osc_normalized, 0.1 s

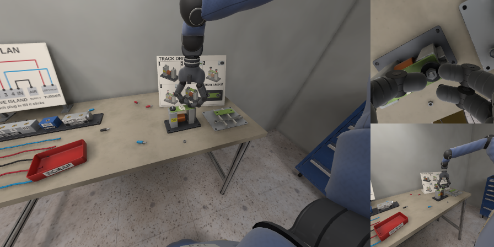R 629 -175 119, 0 0 -100, -47 -88 0, 12, tips 0 -18 159, 15 17 160, -15 16 160. Base. Head -14 40. Camera 137 -25 432, 74 -18 -64, -24 -97 0

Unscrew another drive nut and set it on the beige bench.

[0.006, 0.006, -0.001, 0.001, 0.001, -0.285, 0.83, 0.000, 0.000, 0.000, 0.000, 0.000, 0.000, 0.000, 0.000, 0.000, 0.000, 0.000, 0.000, 0.000, 0.000]
